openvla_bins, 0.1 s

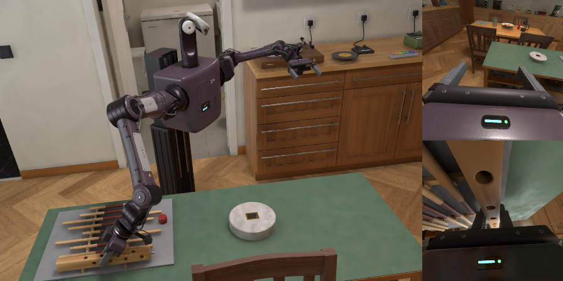R -356 392 1276, -55 78 30, 11 42 -90, 26. L 467 -313 1856, 25 64 -73, -97 17 -18, 110. Base. Camera 1732, -7 -87 -48

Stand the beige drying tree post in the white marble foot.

130 116 123 128 129 126 1 128 128 128 128 128 128 255 128 128 128
